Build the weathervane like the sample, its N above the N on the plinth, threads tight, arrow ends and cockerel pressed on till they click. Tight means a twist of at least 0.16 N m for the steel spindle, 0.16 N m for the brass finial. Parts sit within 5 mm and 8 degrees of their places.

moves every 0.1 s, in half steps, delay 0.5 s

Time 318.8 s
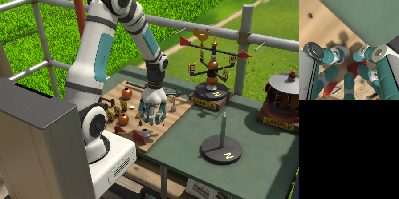C533 R495698521488598484430481431030t500475646i522493646m513517646r487518646l475492646e468558475

R598446461500524498500t500505500i494502500m496495500r504495500l506502500
R598448461500526498500t500505500i494502500m496495500r504495500l506502500
R598452461498526500500t500505499i494502499m496494500r504495499l506502499
R598456459498524500500t500505500i493502499m495493501r505493501l506502499
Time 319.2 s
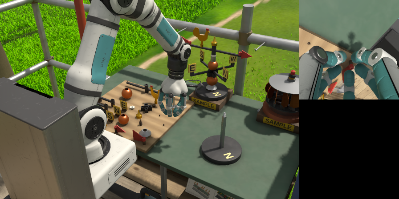C533 R515684514486598487419481444019t500480647i517495647m510513647r490514647l481494647e471554465

R592464463500522500500t500505500i492503501l507502499
R581472467500520500500t500505500i492503501l508503501
R566488474498518500500t500507499l508503501
R549502480498514500500t500506497i490504496m494492496r507492496l509503497
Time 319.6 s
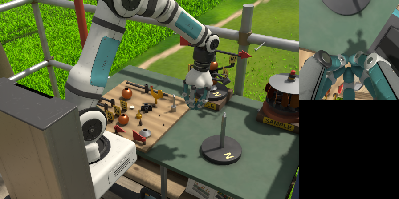C533 R539670505484598490409481463007t500487647i511496648m506508649r493509648l487496648e479555459

R528512486t500508495i488505494m493490494r509490494l510504492
R509516494500502498500m493490494r508489494l510504493
R500512498t500508496
Ri490504495m493490495r506491495
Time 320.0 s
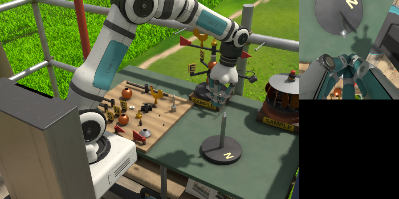C533 R558665499481598493404480478005t500488649i510496652m505508651r493508652l490496651e488559457

Rl509505495
Rt500507496
Rm493490494r506492495l508505495
Ri490505495m494490494r507492495
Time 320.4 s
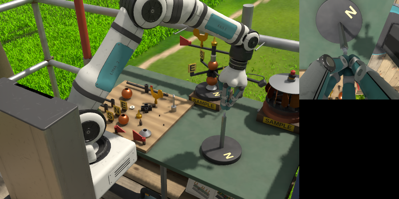C533 R562667497481598493404480482003t500489648i509497651m506508651r494506651l491496650e491561458

Rt500507496i491505495
R498500498m494490495l507505495
Rm494490495r507493496
Rt500506496i492505494
Rm493489494
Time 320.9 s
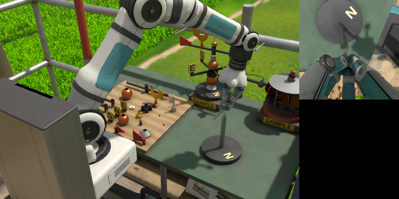C533 R562667497482598493404481481003t500489648i509496651m506507651r495506651l490495650e491561458

Ri492504495m493489494l507504496
Rt500502499i498502499m496493497r502499499l499502499
Rt500482506i518496505m510512504r489517507l474494507
Rt500453507i557484504m529539504r469544508l434480502
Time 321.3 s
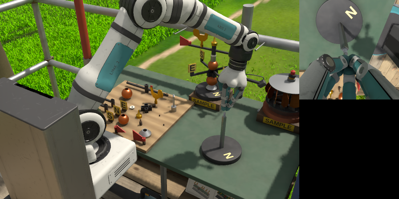C533 R561668497482598493404481481001t500489648i509497651m508508652r498503649l489496650e491561458

Rt500435502i591472485m542557497r458559502l413472487
Rt500442495i580474478m539555491r458557493l430477479
Rt500467494i550483477r472539489l458486479
Rt500482494m512519491r487518492
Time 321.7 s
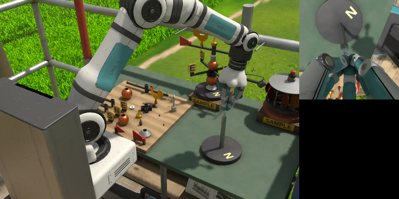C533 R561668497482598493404481481002t500489647i510496651m509508652r499503649l488496650e491561458

Ri507497494m506510494r494507495l493497494
Ri505498495m500501499l496498496
R496498501t500503499i506498495m501502496r500499499l493497493
R490496502t500508500m499500496r503495500
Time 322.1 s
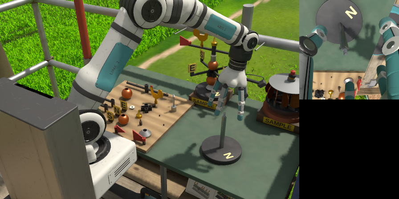C533 R561668497482598493404481481137t500420651i597470642m546559654r457561653l403470642e491561458

R482496504t500511500m497498496r505492500
R475500507t500511500m497497497r506492500l495498495
R466506511t500510500i502499498m495495499r506492500l496498496
R456512513t500508500m494494499r506492500
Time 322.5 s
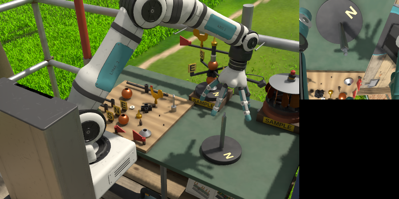C533 R561668497482598493404481481158t500409647i608466634m550566651r448572647l393466635e491561458

R448514517t500506500m494492500r506491500
R440518518t500505500m494492500r506491500
R437522521502502500500t500506500m494491500r506491500
R437524521500504500500t500506500m494491500r506491500
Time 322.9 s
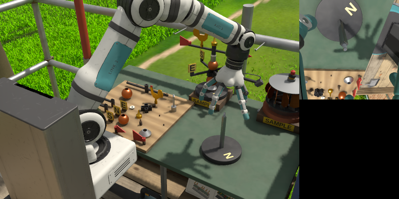C533 R558667499482598493404481481143t500420647i612464631m548564648r454564647l391465633e489560458

R437524519500510498500t500507500m494491500r506491500
R437524519499514496500t500508500m493491500r507491500
R437526519499518496500t500508500m493491500r507491500
R437528521499522496500t500508500m493491500r507491500
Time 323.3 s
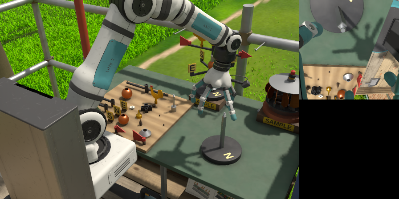C533 R546671503482598493404481482119t500430647i613464629m540554647r462553647l389464631e482557459

R437528521499524494500t500508500m493491500r503495500
R439526519497526495500t500509500m497496500r503495500
R439528519499530494500t500510500m497496500
R439530519499532494500
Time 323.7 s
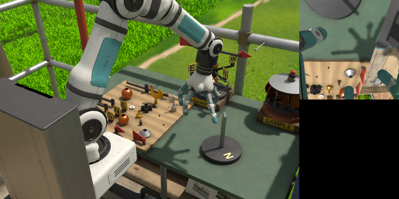C533 R532677508483598493402483490095t500440647i613464629m532544647r469542647l389464631e477554460

R439530519499532494500t500503499i499500500m497495499r503496499l499500499
R441530520498534492500t500502500m499499500r501499500l498499498
R441532520500536492500t500501500i500500499
R440534518500538492500t500505499i502499498m498498499r502498499l498500498
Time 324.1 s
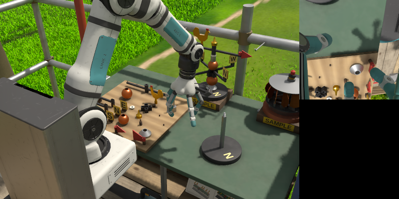C533 R519683512487599495401487509075t500450647i613464629m526535647r474535647l389464631e471553461

R442534516501538494500t500503500i502499498m501501500r500501500l498500498
R446534517501536494500m501501500
R452532516501534494500i504499496l497499497
R457532511503530495500i504499496
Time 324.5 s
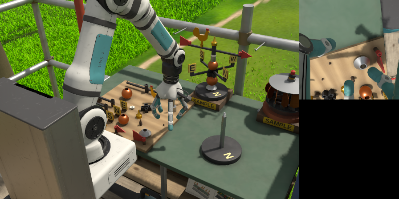C533 R507689516491599496405492531067t500455647i610464632m523532647r476532647l390464632e468553463

R463528510503526495500
R471526508501522496500i502499498
R479524506502516498500l497499497
R484522503502512500500
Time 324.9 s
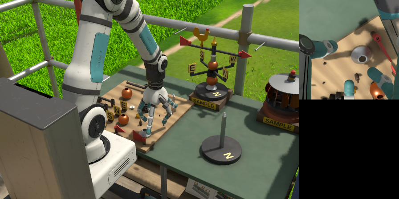C533 R493698521496600498419498558065t500459647i609465633m524533647r477533647l390464632e464554469

R490518500502508500500i504499496
R496514499
R500506498
R502502498500500500500i502499498
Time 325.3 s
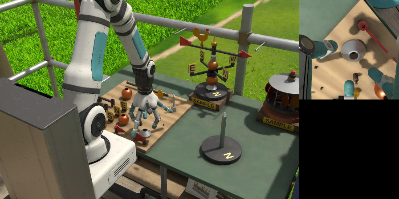C533 R486703524500600499430500571066t500459647i609465633m524533647r476533647l389464631e462555473

hold
hold
Ri504499496
hold
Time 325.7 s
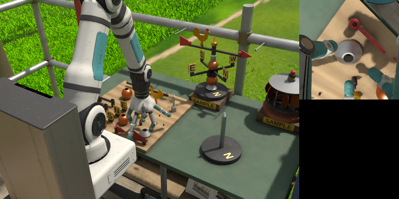C533 R484708525500600500435500576066t500459647i609465633m524533647r476533647l388464630e463557476

hold
R501498496
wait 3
R500512500
R500526500
R502534498
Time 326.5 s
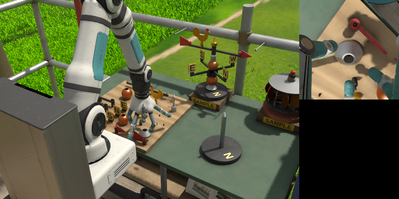C533 R484708524500600500435500576066t500459647i609465633m524533647r476533647l388464630e463557476

R502534498
R500528498
R500520498
R500510498
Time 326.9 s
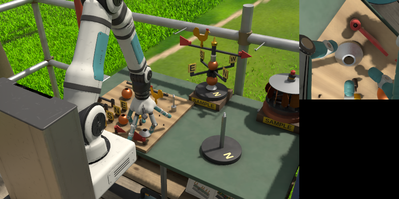C533 R484711525500600500435500576066t500459647i609465633m524533647r476533647l388464630e464559478

hold
hold
Rt500504500m498498500r502497500l499499499
Rt500505500m497496500r503496500
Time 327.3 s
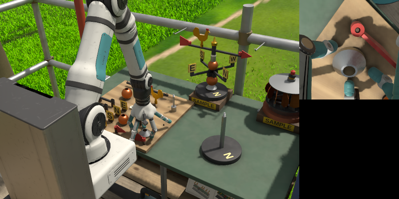C533 R484717525500600500435500576066t500459647i609465633m524533647r476533647l388464630e466562483

Rt500505500
Rt500505500m497496500r503496500
Rt500506500m497496500r503496500
Rm497496500r503496500
R499502496t500506500m497496500r503495500
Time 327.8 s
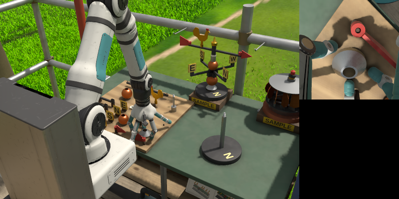C533 R484717525500600500435500576064t500460647i609465633m524532646r477532647l388464630e466562483

Rt500502499m499500500r503495500
Rt500503499m499499500r500499500
Rt500507497i503499497m497496498r502497498l501501501
Rt500511496i500500499m495493497r504495497l504501503
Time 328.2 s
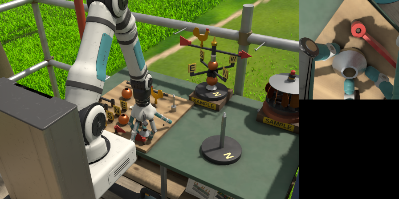C533 R485717525500600500435500576054t500465647i609465633m520527647r480529647l387463629e466562483

Rt500514495i497501503m493491496r506492496l507502506
Rt500512495i495501504l506502505
Ri495501503r506492496l506502505
Ri496501503l506502505
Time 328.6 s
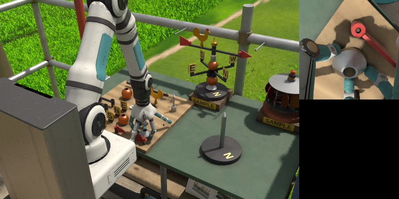C533 R484717525500600500435500576050t500466647i609465633m520527647r481526647l387463629e466562483

Rt500511496i495502503l506502504
Ri494502504l506502504
R501494496
R501480496i495502503r507493496l506502503
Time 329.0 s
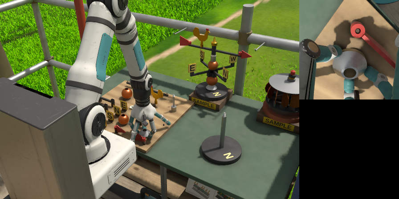C533 R484717525500600500434500576048t500468646i603466637m519527646r481526646l395465635e466562483

R503462495
R509448494r507493497l505502503
R526440488i498501501l505502503
R551434479500502500500
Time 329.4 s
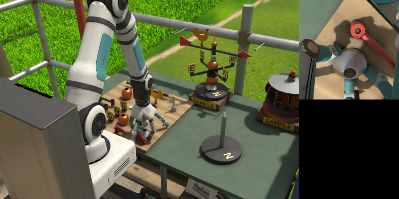C533 R484717525500600500435500576048t500468646i597468641m519527646r481525646l401468640e466562483

R572430473
R583430469500502500500i498500501
R589432465
R592436463
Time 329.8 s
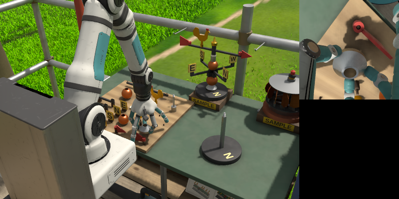C533 R487707524500600500435500576048t500468646i594470643m519527646r482526646l407470644e464557475

R595438464500502500500
R595442464
R596444462498502498500
R598446461498502498500
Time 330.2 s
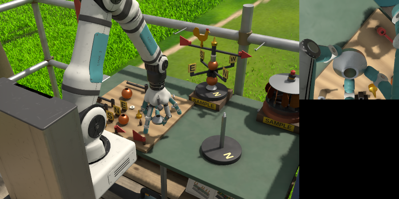C533 R504692518500600501436499577048t500468646i592470644m519527646r482526646l410471645e465551462

R600450461
R600454461500502500500
R594460462
R587468466500502498500
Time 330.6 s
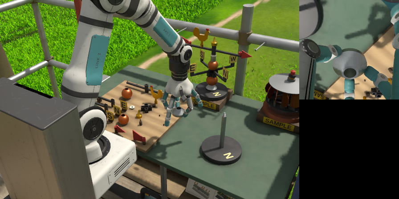C533 R523680511499600501436499577048t500468646i592470644m519527646r482526646l410471645e467550457

R574480471
R559494478
R540506484
R518514490
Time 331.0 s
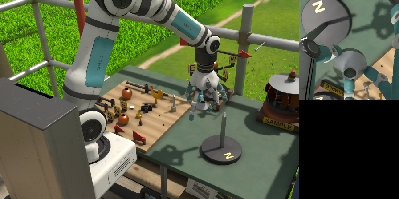C533 R545670503499600500438499578048t500468646i592470644m519527646r482526646l410471645e473551454

R504514497
hold
hold
hold
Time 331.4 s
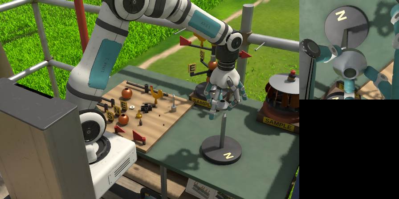C533 R561667498500600500438500579048t500468646i592470644m519527646r482526646l410471645e482555454

hold
hold
hold
R498500498
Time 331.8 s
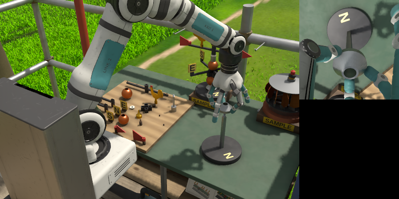C533 R561669497500600500438500579048t500468646i592470644m519527646r482526646l410471645e483555454

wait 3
R498500500m493491496r508493496
R500504500
R500508500
R500510498
R500510498
R500510498
R500510498
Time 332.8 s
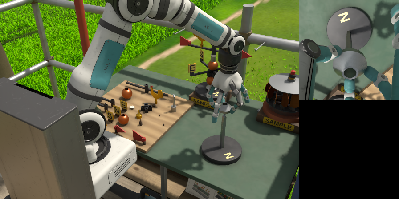C533 R561670498500600500438500579048t500468646i592470644m520527646r482526646l410471645e483556454

R498510498
R498510498
R500508498
R500508498
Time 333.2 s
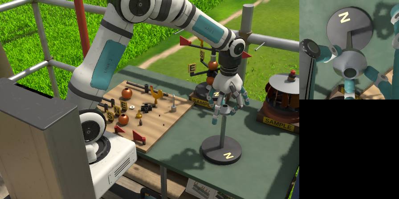C533 R562672498500600500438500579048t500468646i592470644m520527646r482526646l410471645e484556455

R498510498
R498510498
R500510498t500510497m492491496r507492496
R500510498
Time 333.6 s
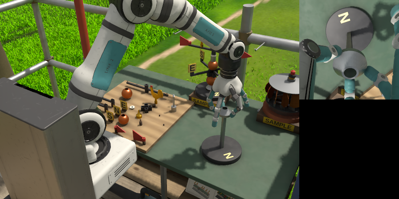C533 R562675498500600500438500579048t500468646i592470644m520527646r482526646l410471645e485557455

R498508498
R498506498
hold
hold
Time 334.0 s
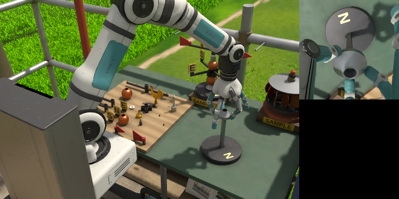C533 R562677498500600500438500579048t500468646i592470644m520527646r482526646l410471645e486558456

hold
R498512498
R498528498
R500542498
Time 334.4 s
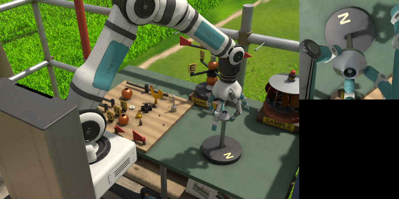C533 R562679498500600500438500579048t500468647i592470644m520527646r482526646l410471645e487558456

R500548498
R498548498
R498546498
R498536498
R500524498
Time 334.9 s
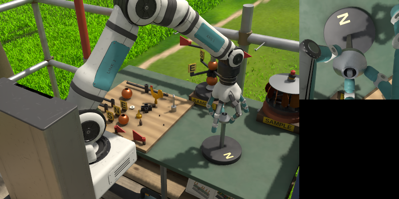C533 R561682498500600500438500579048t500468647i592470644m520527646r482526646l410471645e488559457

R500516498
R500512498
hold
R498500498
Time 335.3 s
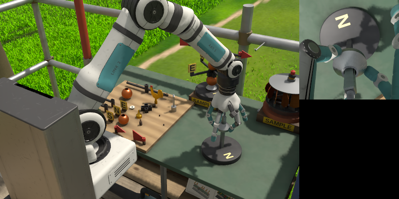C533 R562692498500600500438500579048t500468647i592470644m520527646r482526646l410471645e493563460

hold
hold
Rt500508497m494493497r505494497
Rt500503499m498498499r502498499
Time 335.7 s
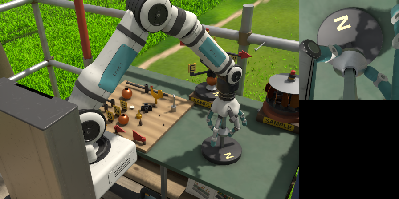C533 R562697498500600500438500579048t500468647i592470644m520527646r482526646l410471645e495565461

Rt500499500m500501500r500501500
Rr500501500
Rt500499500m500501500r500501500
Rt500498500i503499499m501501500r499501500l497499499
Rt500495500i512496493m503504500r496504500l487496492
Rt500493499i512496492m504506500r495506500l487496492
Rm503504500l488496492
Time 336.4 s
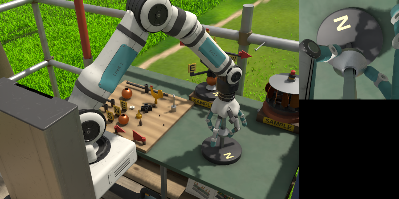C533 R562697498500600500438500579051t500466647i592470644m520528647r481527647l410471645e495565461

Ri510497492l489496491
Rt500499500i511497491l491497492
Rr499500500l493498494
Ri506498495
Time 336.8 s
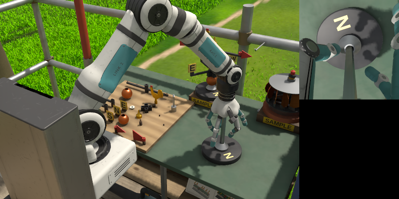C533 R562697498500600500438500579054t500464647i596469642m521529647r481528646l406469643e495565461

hold
hold
R500482498i502499498
R500462498
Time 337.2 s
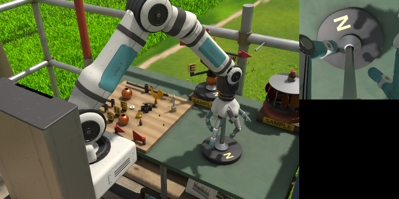C533 R562697498500600500438500579065t500459646i607465635m524533647r477533647l392465633e495565461

R498438498
R498424498
R498420498
R498428498
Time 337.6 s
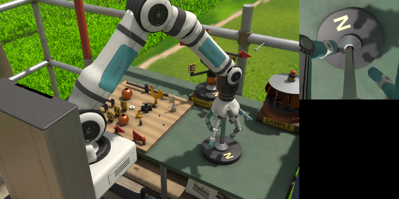C533 R562696498500600500438500579066t500459646i611464631m524533647r476533647l387463629e494565460

R500448498
R500468498
R500484498
hold
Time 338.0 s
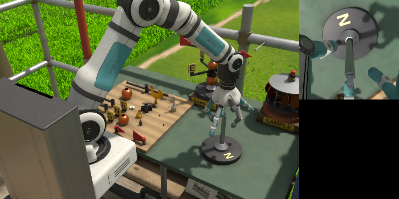C533 R562681498500600500438500579066t500459646i613463629m524533647r476533647l387463629e487559457

hold
hold
Rt500498501i498501502m502502501r498502501l501500501
Rt500486504i492503507m509511503r492512504l507502506
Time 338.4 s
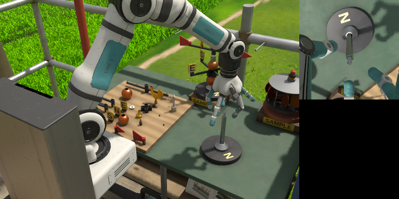C533 R562673498500600500438500579066t500459646i613463629m524533647r476533647l387463629e484556455

Rt500472504i483506512m519526503r481526503l517505512
Rt500459500i477507515m524534500r476534500l523508515
Ri480506511m521529496r479529496l520507511
Rt500479496m512517496
Rt500491497
Ri498501501
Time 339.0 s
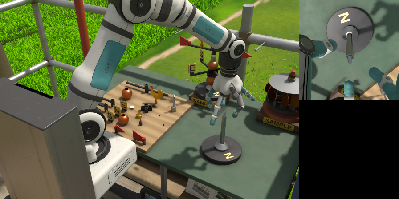C533 R562673498500600500438500579082t500450649i608465633m529539649r471539649l391465633e484557455

hold
R496494501t500508500i496501500m498497500r502497500l504501500
R493484504t500512500i493502500m496494500r504494500l508502501
R481478516t500512500i491503500m494492500r506492500l510503500
